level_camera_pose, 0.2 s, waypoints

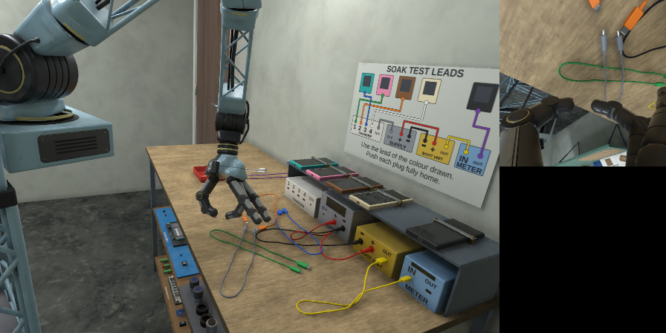R -52 418 785, -3 93 -37, 90 -14 -42, 26, tips 0 -26 158, 30 125 157, 0 24 160, -30 124 158. Base. Camera 489, 2 32 95, 100 -7 0
R487604446497593463590486458026t500500500i500500500m500500500r500500500 B500500500

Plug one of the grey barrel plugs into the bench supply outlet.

R480609452497593464590487459028t500499501r500501499 B500500501
